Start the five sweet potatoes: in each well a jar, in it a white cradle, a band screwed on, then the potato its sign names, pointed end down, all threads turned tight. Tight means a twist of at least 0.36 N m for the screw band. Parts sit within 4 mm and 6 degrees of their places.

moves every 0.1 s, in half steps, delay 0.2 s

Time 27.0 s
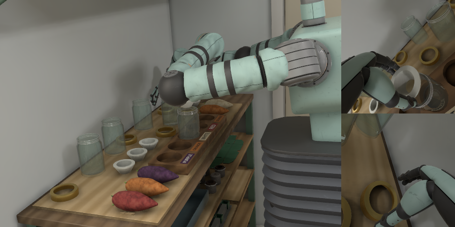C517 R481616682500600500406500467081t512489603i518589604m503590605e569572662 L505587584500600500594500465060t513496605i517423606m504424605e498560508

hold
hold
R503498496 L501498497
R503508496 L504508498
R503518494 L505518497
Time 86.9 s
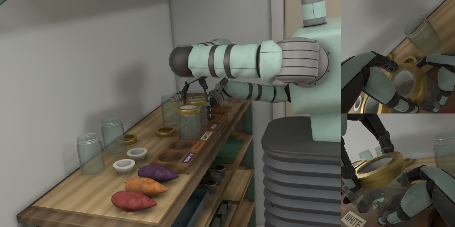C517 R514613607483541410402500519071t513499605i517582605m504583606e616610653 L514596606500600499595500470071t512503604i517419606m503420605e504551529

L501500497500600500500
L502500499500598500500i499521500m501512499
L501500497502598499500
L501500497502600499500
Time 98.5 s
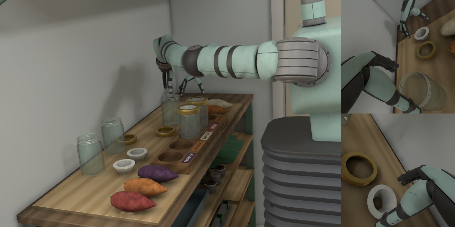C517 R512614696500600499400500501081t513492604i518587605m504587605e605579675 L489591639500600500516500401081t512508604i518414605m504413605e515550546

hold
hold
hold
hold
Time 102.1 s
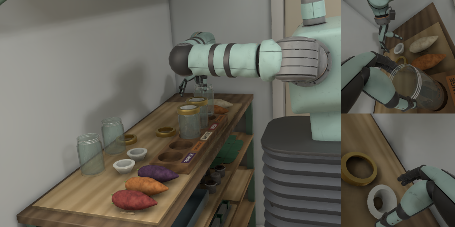C517 R512614696500600499400500501081t513492604i518587605m504587605e605579675 L522590628500600500516500401061t512497604i518423606m503424605e506546533

hold
hold
L499496498
hold
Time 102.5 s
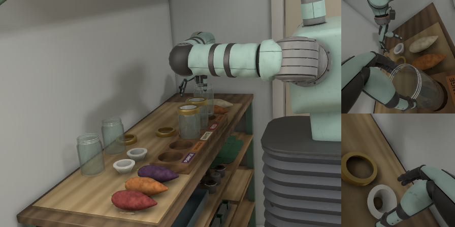C517 R512614696500600499400500501081t513492604i518587605m504587605e605579675 L522589629500600500516500401061t512497604i518423606m503424605e506546533

hold
hold
hold
hold
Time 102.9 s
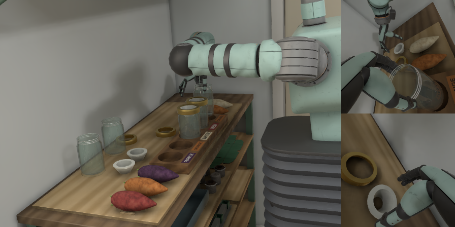C517 R512614696500600499400500501081t513492604i518587605m504587605e605579675 L522590629500600500516500401061t512497604i518423606m503424605e506546533

hold
hold
hold
hold
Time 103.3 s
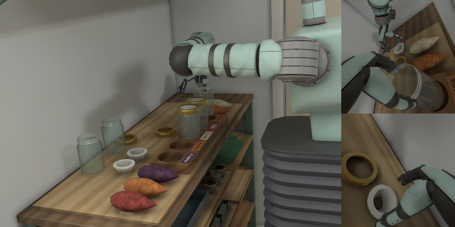C517 R512614696500600499400500501081t513492604i518587605m504587605e605579675 L522589629500600500516500401061t512497604i518423606m503424605e506546533

hold
hold
hold
hold
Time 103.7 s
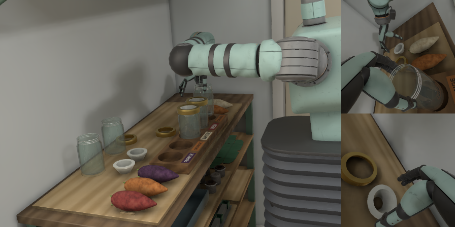C517 R512614696500600499400500501081t513492604i518587605m504587605e605579675 L522589629500600500516500401061t512497604i518423606m503424605e506546533

hold
hold
hold
hold
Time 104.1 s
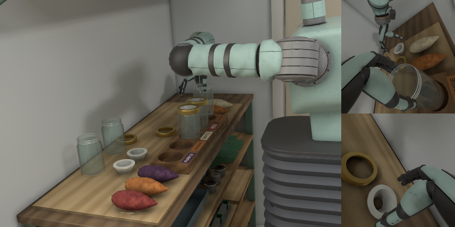C517 R512614696500600499400500501081t513492604i518587605m504587605e605579675 L522590629500600500516500401061t512497604i518423606m503424605e506546533

hold
R503506496 L503498496
R503516496 L504504495501498497500
R503524496 L504508495
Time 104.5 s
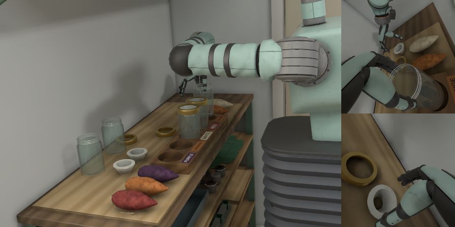C517 R512614696500600499400500501081t513492604i518587605m504587605e605579675 L522590629500600500516500401061t512497604i518423606m503424605e506546533

R501526497t500505501i500497501m500498500 L503512496501500497500
R501518497t500511501i500491501m500492500 L503514496
R503510496t500513500i500488500m500489500 L503516496
Rt500509500m500489500 L501516497
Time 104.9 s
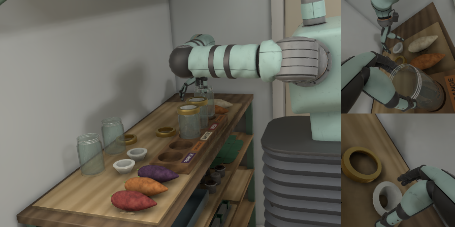C517 R513620695500600499400500501079t513494604i518585605m504586605e605582674 L522593628503600501516500401061t512497604i518423606m503424605e506549533

Rt500500499i500500499m500495500 L501518497
Rt500504500i500499500m500500499 L503514496
Rt500513501i500494501m500499500 L503508496
Rt501522500i500488501m500495500
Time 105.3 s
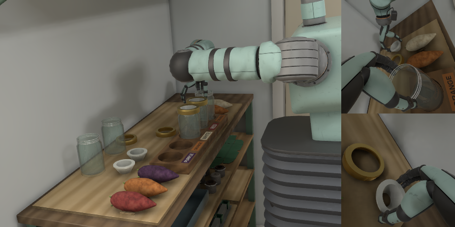C517 R513621695500600499400500501064t513501604i518577605m504576606e605582674 L522597629503600501516500401061t512497604i518423606m503424605e506551533

Rt501522499i499486501m500493500
Ri499485500m500492499
hold
hold
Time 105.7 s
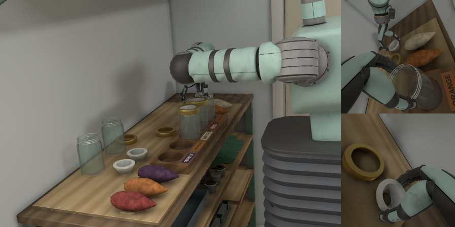C517 R513621695500600499400500501060t513505605i518578606m503577605e605582674 L522598628502600501516500401061t512497604i518423606m503424605e506552533

hold
hold
hold
hold
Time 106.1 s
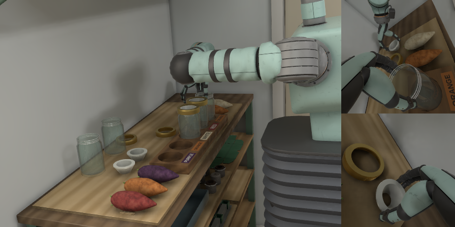C517 R513621695500600499400500501060t513504605i518577606m503576605e605582674 L522598628502600501516500401061t512497604i518423606m503424605e506552533

hold
hold
hold
hold
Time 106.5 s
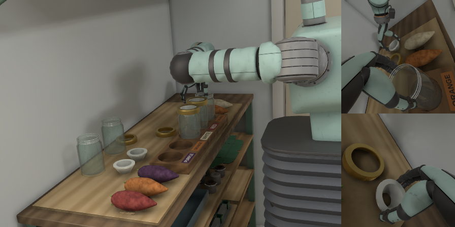C517 R513621695500600499400500501060t513504605i518577606m503576605e605582674 L522598628502600501516500401061t512497604i518423606m503424605e506552533

hold
hold
Lt500486500i500509500m501505500
R501494497 Lt500498500i500501500m500501500
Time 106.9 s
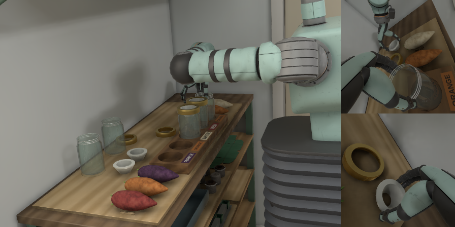C517 R513621695500600499400500501060t513504605i518577606m503576605e605582674 L522598628502600501516500401061t512497604i518423606m503424605e506552533

R501478497 L501494497t500501500i500499500m500499500
R502460495 L501492497t500501500i500499500m500498500
R505446479 L503476496t500501500i500498500m500498500
R507438462 L500460496i500499500m500499500e498470501
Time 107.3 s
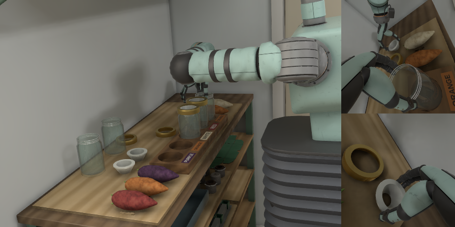C517 R513619695500600499400500502060t513504605i518577606m503576605e605580674 L522598629503600500516500401064t512499604i518422605m503423605e506552533

R511436437 L487450493501492502500t500505500i500495500m500495500e497462499
R513440415 L470450491500482500500t501510499i500492499m500490500
R514444404 L443464487500474500500t501510499i500492499m500490500
R515446401 L416486484501470502500
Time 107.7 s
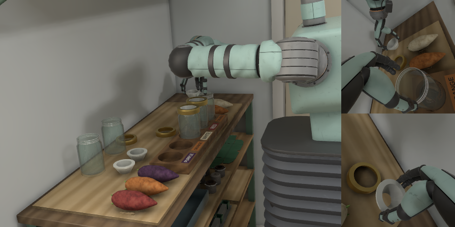C517 R514606685500600500400500502060t513504605i518577606m503576605e609575677 L520590628502600501521500402071t512502604i518418605m503419605e506544532

R516448398 L402504483501468502500
R516448398e488480504 L396516481498466501500
R517448400 L396524481498464501500
R516450398t500521498 L398526480501464502500
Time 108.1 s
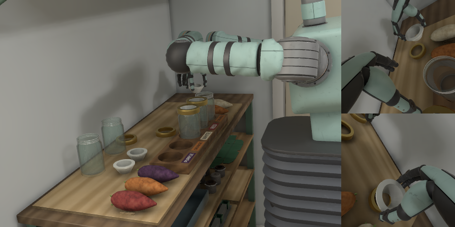C517 R517595664500600500400500502060t513504605i518577606m503576605e610569679 L501588625502600501542500409081t513510603i518411604m503411605e504544529

R516452398 L399528477501466502500
R514456399 L400530470499466503500
R512474409 L404534461499464503500
R512494425e456502490 L409536454499464503500
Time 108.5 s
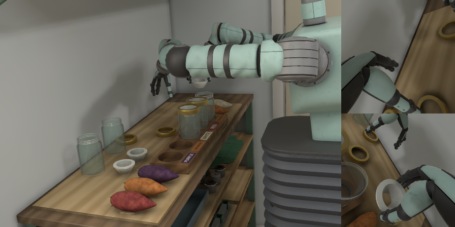C517 R520585643499600500400499502060t512504605i518577606m503576605e603562680 L478595621502600501565499424081t513510603i518411604m503411605e504548529

R509512450 L418540444499464503500
R506524474 L426544438499464503500
R503516489 L434548438499466503500
R502504495 L444550442499468503500
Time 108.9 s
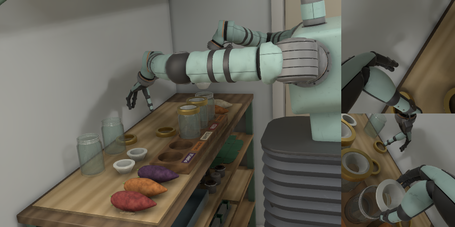C517 R522586629500600500400500502060t512504605i518577606m503576605e597564678 L458604611501600500583499444081t513510603i518411604m503411605e503552527

L464544458501476502500
R501496497 L482534476501484502500
L493518488
hold
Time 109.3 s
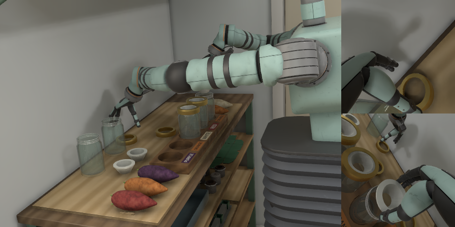C517 R522588628500600499400500501060t512504605i518577606m503576605e597565678 L448615601500600501593500463081t513510603i518411604m503411605e503558526

L504498498
L504496498500500500500
L503496496
hold
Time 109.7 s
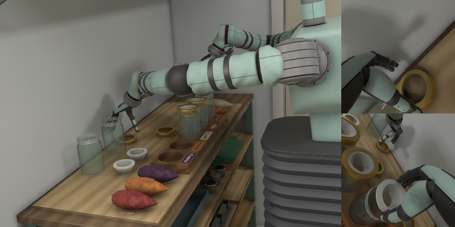C517 R522588629500600499400500501060t512504605i518577606m503576605e597565678 L447616600500600500593500464081t513510603i518411604m503411605e504558526

hold
hold
hold
hold
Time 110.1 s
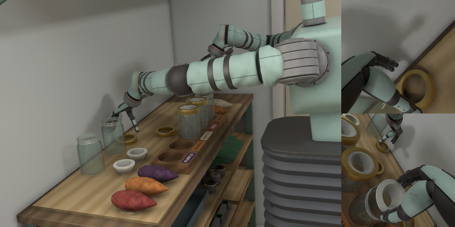C517 R522588628500600499400500501060t512504605i518577606m503576605e597565678 L447616600500600500593500464081t513510603i518411604m503411605e504558526

hold
hold
hold
hold
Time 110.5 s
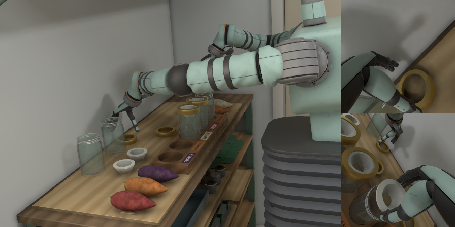C517 R522588629500600499400500501060t512504605i518577606m503576605e597565678 L447616600500600500593500464081t513510603i518411604m503411605e504558526

hold
hold
hold
hold
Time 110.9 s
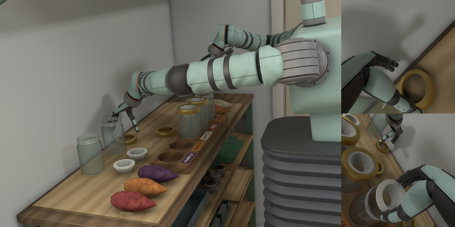C517 R522588628500600499400500501060t512504605i518577606m503576605e597565678 L447616600500600500593500464081t513510603i518411604m503411605e504558526

hold
hold
hold
hold
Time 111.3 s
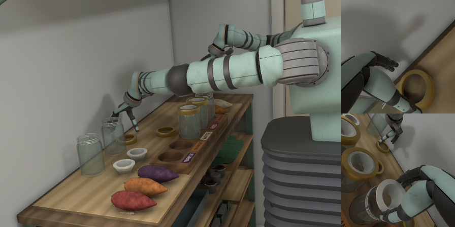C517 R522588628500600499400500501060t512504605i518577606m503576605e597565678 L447616600500600500593500464081t513510603i518411604m503411605e504558526

hold
hold
hold
hold
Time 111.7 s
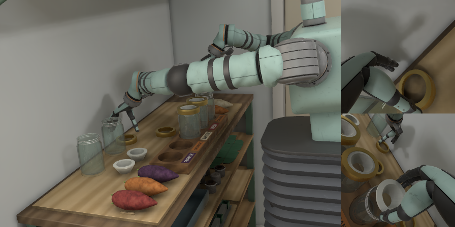C517 R522588628500600499400500501060t512504605i518577606m503576605e597565678 L447616600500600500593500464081t513510603i518411604m503411605e504558526

Rt502521498i498486500m501493500
hold
hold
R502508499498500501500 L503508496
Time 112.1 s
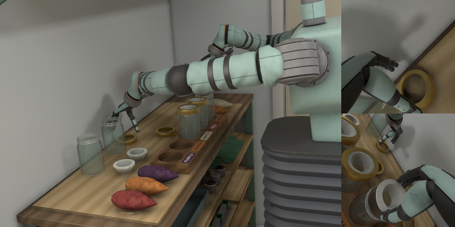C517 R522588628500600499400500501060t512504605i517577606m503576605e597565678 L447616600500600500593500464081t513510603i518411604m503411605e504558526

R500520500496500500500 L503520496e507508512
R500528500t501520499i500487500m501494500 L505528497
R501530497 L503530496t500498501i500503501m500503500
R501524497500500500500 L503524496t500492501i500508501m500508500
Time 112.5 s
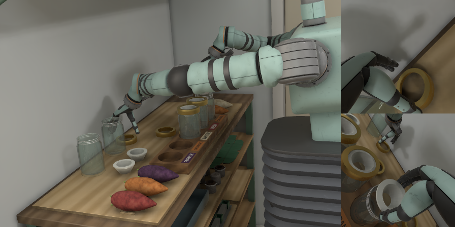C517 R522591629500600497400500501060t513504605i517577606m504576605e599568678 L447620600500600500593500464081t513510603i518411604m503411605e505560527

R501514497t500515499i499490500m500495499 L503512496i500508501m500502500
Rt500505500i500497500m500498500 Lt500494502i500503501m500502500
Rt500499500i500501500m500501500 L503498496t500488503i499505502m500503501
Ri500501500m500501500 Lt500482503i499512502m500507500
